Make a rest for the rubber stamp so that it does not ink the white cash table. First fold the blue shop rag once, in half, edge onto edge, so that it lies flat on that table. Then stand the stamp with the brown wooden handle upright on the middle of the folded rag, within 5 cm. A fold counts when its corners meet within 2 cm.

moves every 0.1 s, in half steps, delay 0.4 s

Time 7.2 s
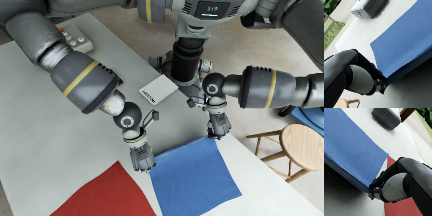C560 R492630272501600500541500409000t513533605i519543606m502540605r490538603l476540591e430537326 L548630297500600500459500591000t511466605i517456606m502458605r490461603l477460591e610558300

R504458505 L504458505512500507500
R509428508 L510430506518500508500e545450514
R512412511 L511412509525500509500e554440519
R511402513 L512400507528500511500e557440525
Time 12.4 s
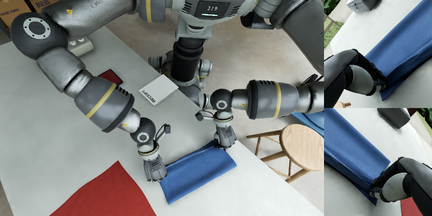C560 R501642266500600500541500409000t513535605i518546606m503542605r489543602l476544592e436551319 L557642291500600500459500591000t512466604i518455606m502455605r489458602l476456592e620567306

R500476500 L500478500
R500460500 L500460500
R500452500i500499500 L500450500e505470498
R500456500 L500456500e504470498
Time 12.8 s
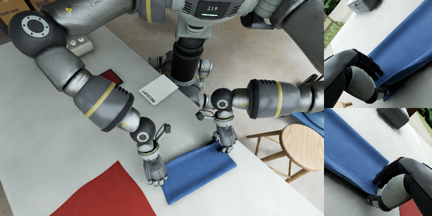C560 R501641266500600500541500409023t512522604i518557605m504558605r489556602l477557592e436550319 L557641291500600500459500591023t513478604i518442605m503443605r489444602l477443592e620566306

R500470500 L500472500
R500486500 L500486500
hold
hold
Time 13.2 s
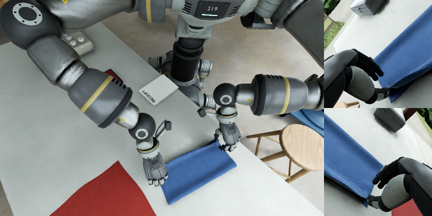C560 R501633266500600500541500409023t513522604i518557605m503557605r489557602l477559591e435545320 L557633291500600500459500591022t513478604i518443605m503443605r489443602l477441592e622562306

hold
R501506503t500496500i500504500m500504500r500504500l500504500 L497506501t500504500i500496500m500496500r500496500l500495500
R502514505i500505500 L494514503
R503526506 L489526507
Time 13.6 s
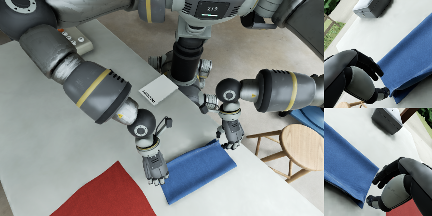C560 R501629266500600500541500409022t513522604i518556605m503557605r489557602l477559591e435542321 L557629291500600500459500591022t513478604i518443605m503443605r489443602l477441592e622559306

R505534507 L488532509l500499500
R503540506r500501500 L493534505
R501538503 L496532502
R500532500 L499526502e491510500
R500522500 L500518500
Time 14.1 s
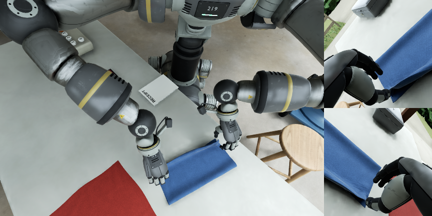C560 R501632267500600500541500409030t512518604i518561605m503561605r489561602l477563592e435544321 L556632292500600500459500591029t513482604i518440605m503439605r489439602l477437592e621562305

L501508498
R502504501
hold
hold
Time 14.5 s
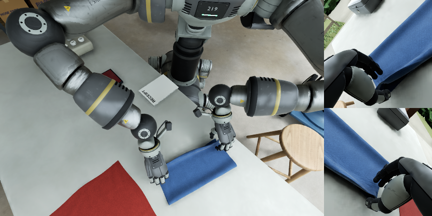C560 R502640268500600500541500409031t512518604i518561605m503561605r489562602l477563591e435550320 L555639293500600500459500591030t513482604i518439605m503439605r489439602l477437592e618566305

R499500497t500501500i500498500m500499500r500499500l500498500 Lt500499500m500502500r500502500l500502500
Rt500504500i500495500m500496500r500495500l500495500 L500500500t500496500i500504500m500505500r500505500l500505500
R502500497m500496500l500495500 Lm500505500l500505500
R502500497t500504500i500495500m500496500r500495500l500495500 L500502500t500496500m500505500r500505500l500505500
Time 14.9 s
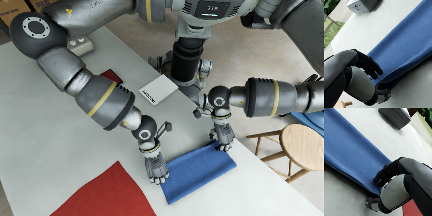C560 R502641268500600500541500409031t512518604i518561605m503561605r489562602l477563591e436551320 L555640293500600500459500591030t513482604i518439605m503439605r489439602l477437592e618566305

R502500497t500503500i500495500m500496500r500495500l500495500 Lt500497500i500504500m500505500r500505500l500505500
R500500496t500503500i500495500m500496500r500495500l500495500 Lt500497500m500505500r500505500l500505500
Rt500503500i500495500m500496500r500495500l500495500 Lt500497501i500504501m500505500r500505500l500505500
Rt500503500i500495500m500495500r500495500l500495500 Lt500497500i500504500m500505500r500505500l500505500
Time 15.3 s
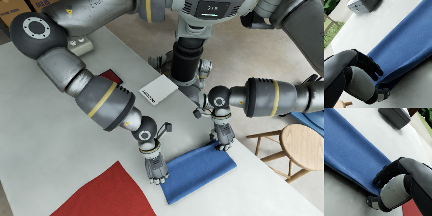C560 R502642267500600500541500409023t513521604i518557605m503557605r489557602l477558592e436551319 L555640293500600500459500591023t513479604i518443605m503444605r489443602l477441592e618566305

Rt500504500i500495500m500495500r500495500l500495500 Lt500496500i500505500m500505500r500505500l500505500
Rt500504500i500494500m500495500r500495500l500495500 Lt500495500i500506500m500506500r500505500l500505500
Rt500504500i500494500m500495500r500495500l500495500 Lt500495500i500505500m500506500r500505500l500505500
Rt500504500i500494499m500495500r500495500l500495500 Lt500495500i500506500m500506500r500505500l500505500
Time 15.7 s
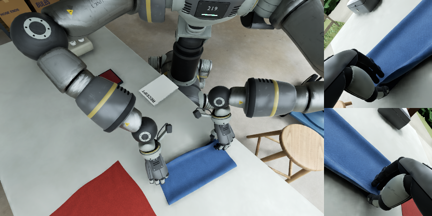C560 R502641267500600500541500409014t513525604i518551605m503552605r489551602l477552592e437551319 L555640293500600500459500591014t513475605i518447606m503450605r489449602l477448592e618566305

Rt500504500i500494498m500495500r500495500l501495500 Lt499495500i500506500m500506500r500505500l500505500
Rt500504500i500495498m500495500r500495500l501495500 Lt499495500i500506499r500505500l500505500
Rt500505500i500496499m500495500r500496500 Lt500493500i500506498
Rt500507499m500495499 Lt500491499
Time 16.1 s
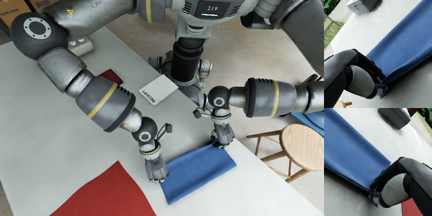C560 R502641267500600500541500409003t513529604i518544606m503546605r489545602l476545592e437551319 L555640293500600500459500591002t513470605i518453606m503457606r489456602l477454592e618566305

Rt500508499m500496499 Lt501489496i499505498m501505497
Rt501510497m500496498 Lt502480492i498510496m501507496
Rt502520493i498491496m501493497 Lt503472487i497515494m502509495
Rt503528488i497486494m501490495 Lm502509495
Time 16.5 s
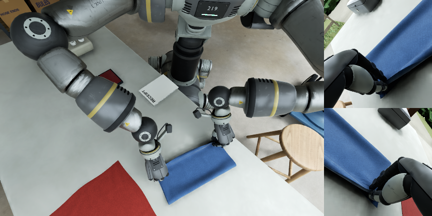C560 R502641267500600500541500409000t512530605i519542605m503542606r489539602l477540592e437551319 L555640293500600500459500591000t513469606i519457606m503459607r489461602l476459592e618566305

Rt504529487i497485493 Lt502472487i497515493
hold
Li496515493
Lt503472487
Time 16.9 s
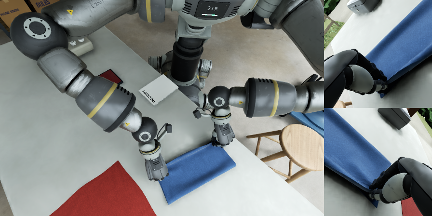C560 R502641267500600500541500409000t512532605i518542605m503541607r489539602l477540592e437551319 L555640293500600500459500591000t514468606i520457606m505460607r489461602l476460592e618566305

Li497516493
hold
R500498500 L501500498
R501494498 L502496497
R502486497 L503488495
R504476493e500488500 L504478493
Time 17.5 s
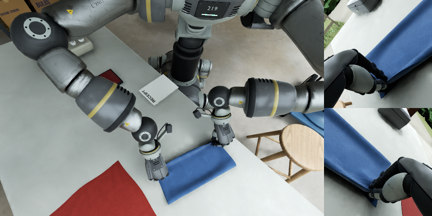C560 R502641267500600500541500409000t513532606i519541605m507541607r489539602l477540592e436551319 L555640293500600500459500591000t513467606i520457606m502462605r489461602l476460592e618566305

R503468490 L506472490
R502464488 L507470488
R504466489 L507470488
R502474492 L505476491
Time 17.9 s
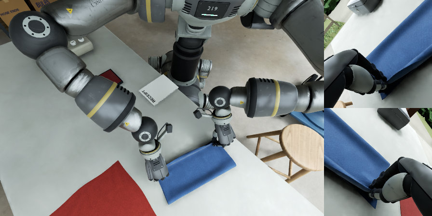C560 R502641266500600500541500409000t513532606i519541605m507541607r489539602l477540592e437550319 L555640292500600500459500591000t513467606i519457606m502462605r489461602l476460592e619566305

R501484494 L503486495
hold
hold
L500500500
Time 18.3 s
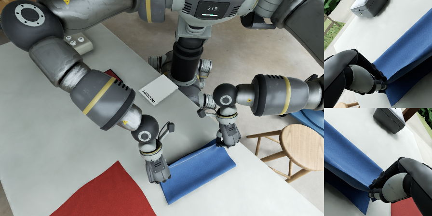C560 R503633264500600500541500409000t513532606i519541605m507541607r489539602l477540592e437545319 L556633289500600500459500591000t513467606i519457606m502462605r489461602l476460592e621562305

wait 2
R494512510 L497512510e490502497
R489524519 L494524519
R487528523 L492528523
R490526517 L493526521
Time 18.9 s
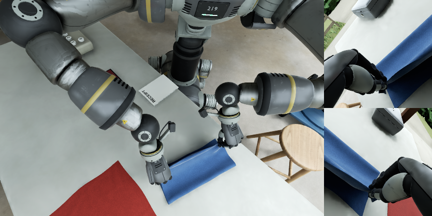C560 R503631263500600500541500409000t513532606i519541605m507541607r489539602l477540592e437543319 L557631289500600500459500591000t513467606i519457606m502462605r489461602l476460592e622561306

R491522511 L496522516
R492518507 L497518510
R496514502 L501514503
R499512497 L504512498
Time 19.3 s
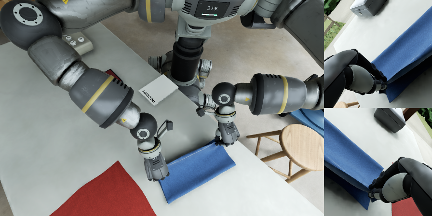C560 R502635267500600500541500409000t513532606i519541605m507541607r489539602l477540592e435546320 L555635292500600500459500591000t513467606i519457606m502462605r489461602l476460592e620563305

R503510490 L507510492
R504510489 L508510491
R504510489 L509512489
R501510489 L508510491
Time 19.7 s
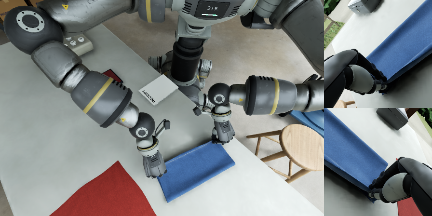C560 R500639269500600500541500409000t513532606i519541605m507541607r489539602l477540592e434550321 L554639294500600500459500591000t513467606i519457606m502462605r489461602l476460592e618566305

R502506492 L506508494
R500502496
hold
hold
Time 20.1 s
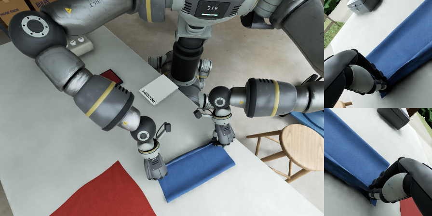C560 R501641267500600500541500409000t513532606i519541605m507541607r489539602l477540592e436551320 L555641292500600500459500591000t513467606i519457606m502462605r489461602l476460592e619567306

R496498495 L501500498
R493496496 L498496499
R493494496 L497496498
R493496496t502528487i497486493 L497498498m502506496
R495496497t501519491i498493496m497495496r500504501l499505501 L499498497t502481492i498509496m501501498r500496500l499496501
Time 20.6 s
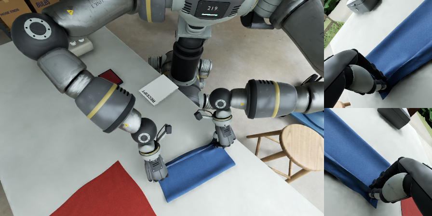C560 R502642266500600500541500409000t513532606i519541605m507541607r489539602l477540592e436551319 L556641291500600500459500591000t513467606i519457606m502462605r489461602l476460592e619567306

Rt500503497i499505499m497506498r500509500l498510501 L501498498t500498497i499495500m501490500r500491500l499490501e498492496
R498496499t500491499i499513500m498514499r500516500l499519501 L503496499t500510499i499489500m500482501r499484500l500485500
R499496497t500488500i499514500m499514499r500512500l500512500 L502496501t499514500i500486500m500487500r500488500l500485500
R501494498t499488501i499511500m499510500r501508500l501507499 L500494500i500490499m501489499r501492500l501492499
